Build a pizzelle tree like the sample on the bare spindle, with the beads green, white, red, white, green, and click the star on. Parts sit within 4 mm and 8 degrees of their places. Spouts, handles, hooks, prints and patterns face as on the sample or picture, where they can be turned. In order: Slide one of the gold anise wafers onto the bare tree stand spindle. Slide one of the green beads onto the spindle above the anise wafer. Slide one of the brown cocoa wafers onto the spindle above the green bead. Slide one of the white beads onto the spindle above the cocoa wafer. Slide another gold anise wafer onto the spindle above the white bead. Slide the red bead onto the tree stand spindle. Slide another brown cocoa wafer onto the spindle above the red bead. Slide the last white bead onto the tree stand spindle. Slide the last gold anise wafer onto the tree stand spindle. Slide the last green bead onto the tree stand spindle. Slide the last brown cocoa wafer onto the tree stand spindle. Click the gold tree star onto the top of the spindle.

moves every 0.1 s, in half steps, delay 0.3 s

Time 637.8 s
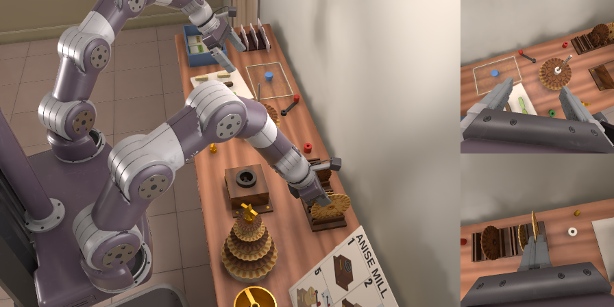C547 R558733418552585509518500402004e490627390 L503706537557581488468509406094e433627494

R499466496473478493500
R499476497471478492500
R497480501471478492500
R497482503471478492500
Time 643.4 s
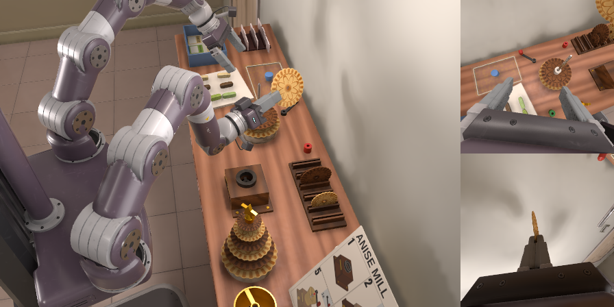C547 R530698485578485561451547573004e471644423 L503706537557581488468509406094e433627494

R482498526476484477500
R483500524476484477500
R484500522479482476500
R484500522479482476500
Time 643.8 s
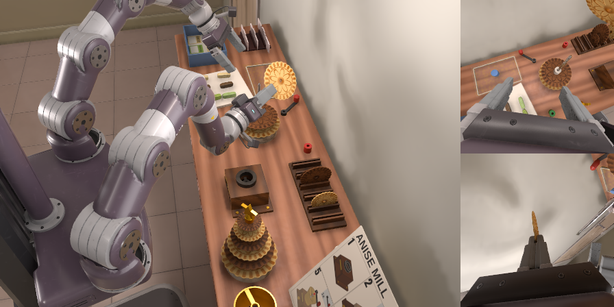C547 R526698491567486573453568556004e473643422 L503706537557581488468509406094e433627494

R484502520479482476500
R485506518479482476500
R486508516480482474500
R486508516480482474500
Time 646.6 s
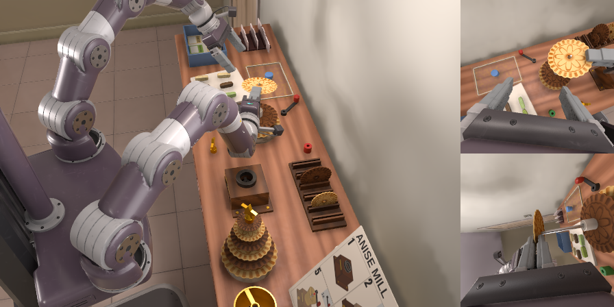C547 R516711505522500598499600500008e483652419 L503706537557581488468509406094e433627494

hold
R499498497
hold
R499500497
R499506497494500500500
R499516497486500504500
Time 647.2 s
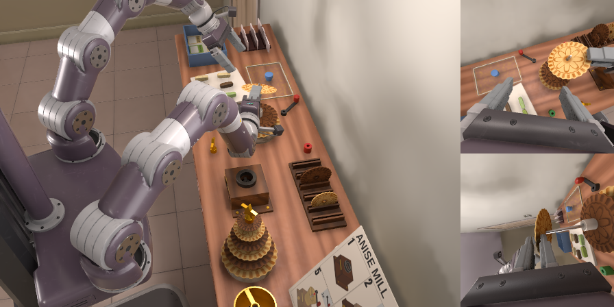C547 R516711505522500598499600500016e483651419 L503706537557581488468509406094e433627494

R499524496476500506500
R498532495470500506500
R498536495468500506500
R498536495468500508500
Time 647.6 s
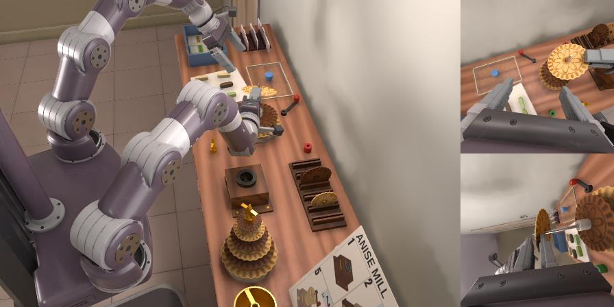C547 R516714505522508597498600493016e482651419 L503706537557581488468509406094e433627494

R498534495468500508500
R498536493468502508500
R498538493473502505500
R498542495477500505500
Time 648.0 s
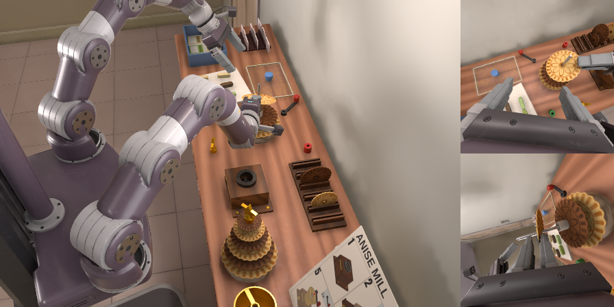C547 R516722505521532593493595469016e481647418 L503706537557581488468509406094e433627494

R499542497
R499536497
R499526497500500500500
R499514496
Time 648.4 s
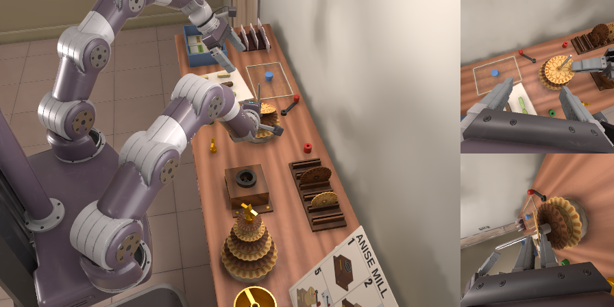C547 R516731504520549585489587452016e480647419 L503706537557581488468509406094e433627494

hold
R499500497
hold
hold
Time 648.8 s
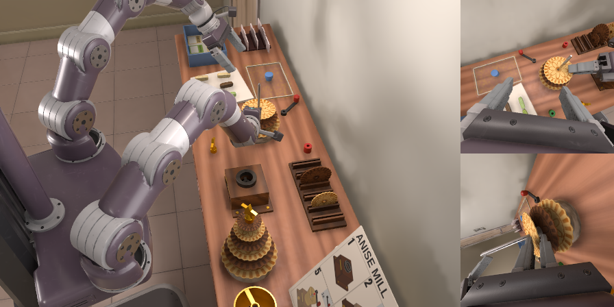C547 R516737504519550585488587452016e481651421 L503706537557581488468509406094e433627494

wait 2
R499496497
hold
R499496497
hold
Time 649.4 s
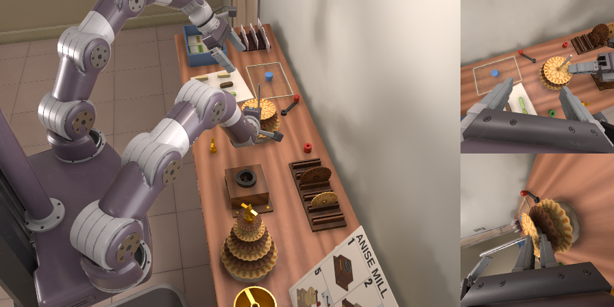C547 R516737504520550585489587452016e481652421 L503706537557581488468509406094e433627494

hold
R495498483 L499484502507504498500
R494494470 L499470508514508496500
R491480459501502503500 L500454513522512493500
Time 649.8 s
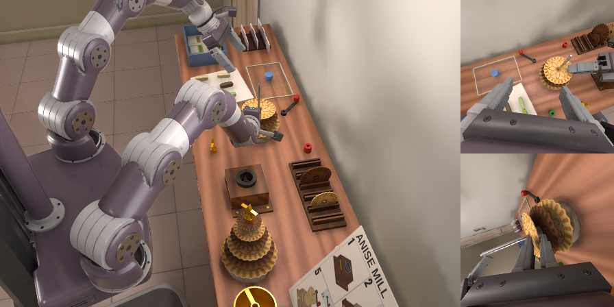C547 R516737504520550585489587452016e481651421 L503706537557581488468509406094e433627494

R491468454504506506500 L503444516525516490500
R492464468511514512500 L502440518527518490500
R498464487516520521527 L502444518526516492500
R501470496519522524500 L502456513521512495500
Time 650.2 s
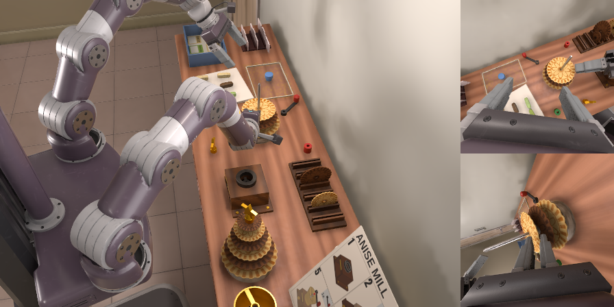C547 R515735499520550585488587452016e482648419 L503700539559580492463518409094e432625492

R503472497522522523500 L502470507514508496500
R501474496522522523500 L501484503508504496500
R501476496521520524500
R501478498521520524500
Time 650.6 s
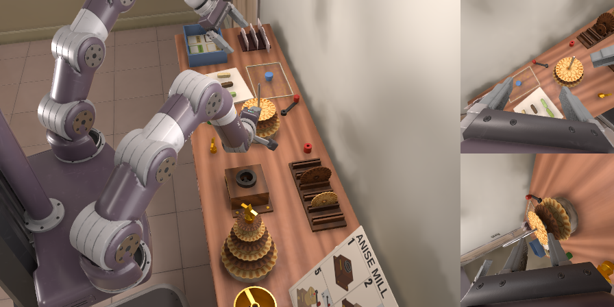C547 R514728495525543587471589464043e480642416 L503689543563577500455537419094e430621490

R503478499522520523500
R505478498522520523500
R505478498522520523500
R503480497524520523500
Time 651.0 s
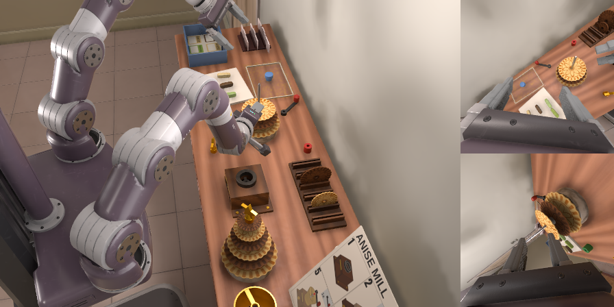C547 R515723495532535588450585484043e478641417 L504687544564576501454540421094e429621490

R504482495524520521500
R506484496524518521500
R506484496524518523500
R508484496524518523500e495502515 Le501504503
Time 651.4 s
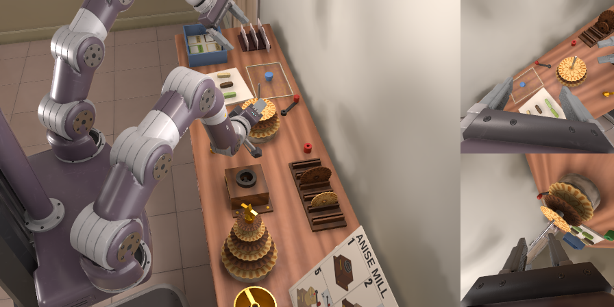C547 R516719495540526588435576507043e476641418 L504688544564576501454540421094e429621490

R508484496524518521500
R508486496524518521500
R508488494526518522500
R508488494526516522500
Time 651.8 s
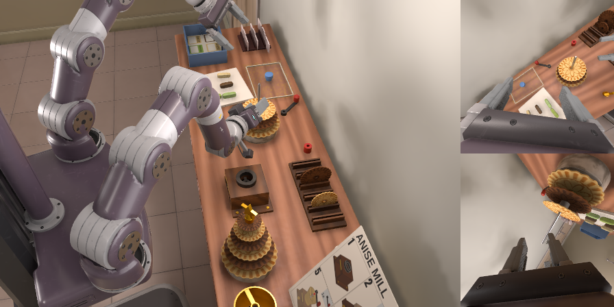C547 R518716495548518585426561529043e475642420 L504688544564576501454540421094e429621490

R510490495526516522500
R512490496526516522500
R513492494526516522500
R513496494526516522500
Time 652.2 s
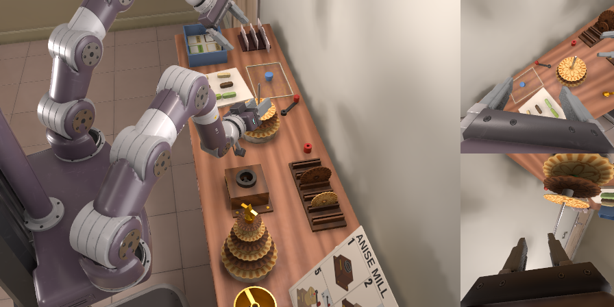C547 R520714494557512581422540548043e473643422 L504688544564576501454540421094e429621490

R513498494526516522500
R513498494526516522500
R515500493526516522500
R515502493526514522500
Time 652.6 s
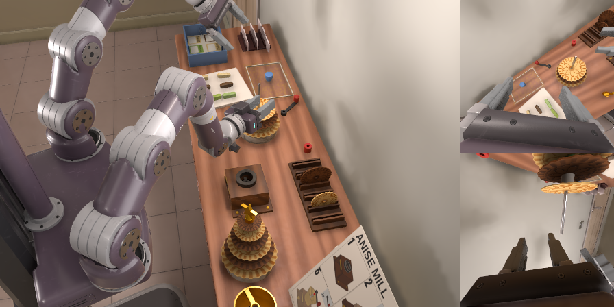C547 R523712494565506576424516563043e472645424 L504688544564576501454540421094e429621490

R515502493526514522500
R517504493529514521500
R519506494529514521500
R520508492526514522500
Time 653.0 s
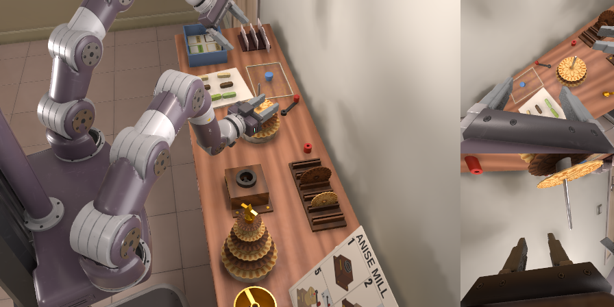C547 R526713493572504569432490572043e471648425 L504688544564576501454540421094e429621489

R518508491526514522500
R517508493527514520500
R517506493529514521500
R518508491528514523500
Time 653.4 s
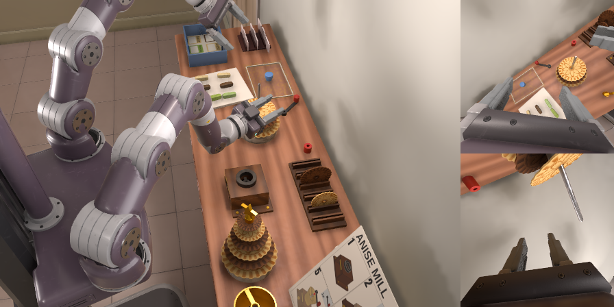C547 R531715492579503561444464574043e470652427 L504688544564576501454540421094e429621489

R518508491528512523500
R519508494529512521500
R517510493527514520500
R517510493526514522500
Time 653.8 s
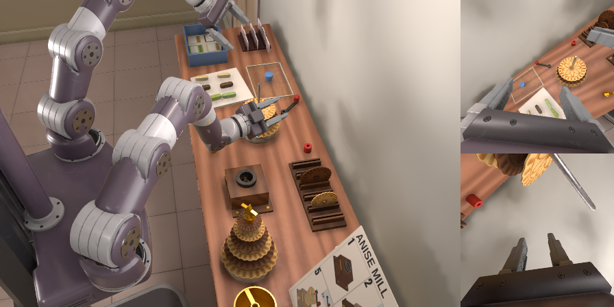C547 R535717491585504553459441570043e470655428 L504688544564576501454540421094e429621489

R517508493528512523500
R518508491529512521500
R515508493529514521500
R515510493529514521500
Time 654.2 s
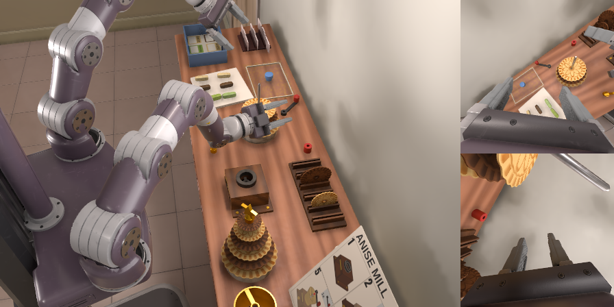C547 R539719491589508546477422558043e471657428 L504688544564576501454540421094e429621489

R515510493529512521500
R517510493529512521500
R517508495528512523500
R515508495528512523500
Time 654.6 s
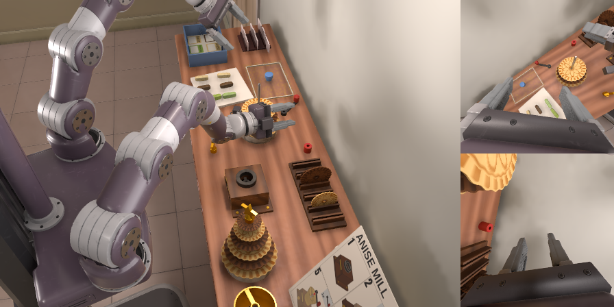C547 R543722489591514538498408538043e472659429 L504688544564576501454540421094e429621489

R515510495527512520500
R515510495527514520500
R515508493529514521500
R515510493529512521500
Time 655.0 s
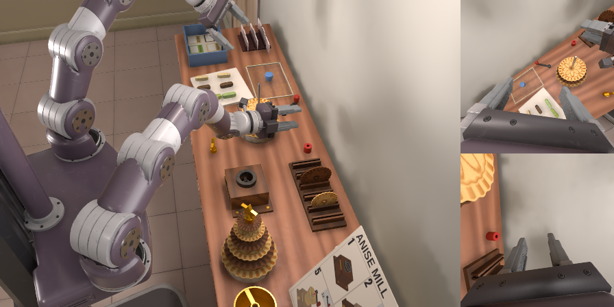C547 R547724489592520534514403520043e473660428 L504688544564576501454540421094e429621489

R515510495529512521500
R512510496529514521500
R510510495529514521500
R510510495528512523500
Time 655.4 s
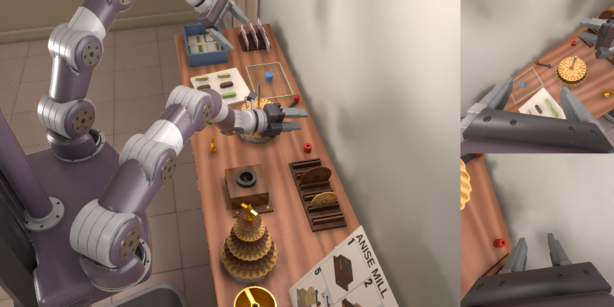C547 R550727488591528530530405497043e474661428 L504688544564576501454540421094e429621489

R513510494528512523500
R512510496529514521500
R510512497529514521500
R508512496527514520500
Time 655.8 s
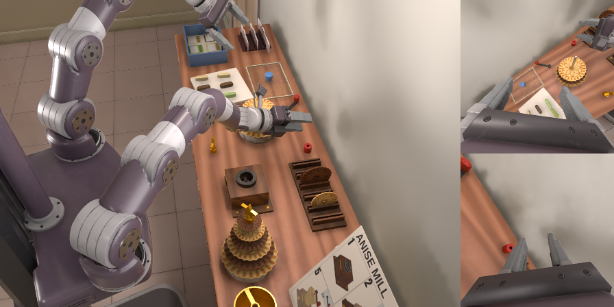C547 R553730488589536528544414474043e476661427 L504688544564576501454540421094e429621489

R508512494527514520500
R506512496529514521500
R505512498529512521500
R503514497529514521500
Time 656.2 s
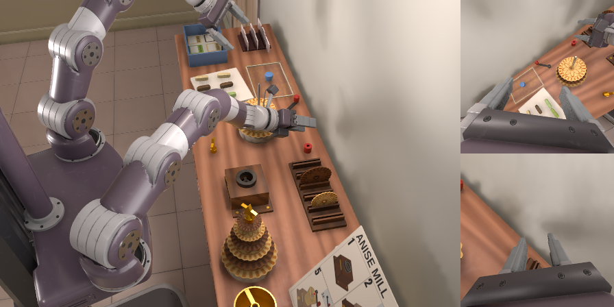C547 R556733488585545527552430452043e478662426 L504688544564576501454540421094e429621489

R503514497527514520500
R501516496526514522500
R499516497528514523500
R497518497529514521500
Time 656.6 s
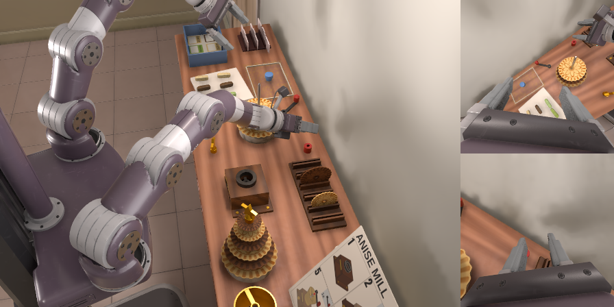C547 R557736488581552528555451433043e481663425 L504688544564576501454540421094e429621489

R497522497527514520500
R498530499526514522500
R500536500527514520500
R502534501519510513500
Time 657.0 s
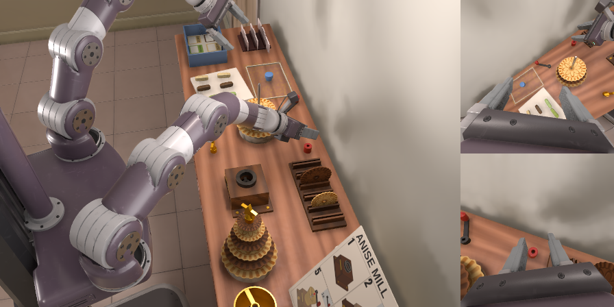C547 R557740488575558531553475419043e483664424 L504688544564576501454540421094e429621489

R503530499510506508500
R501518498505502504500
hold
hold
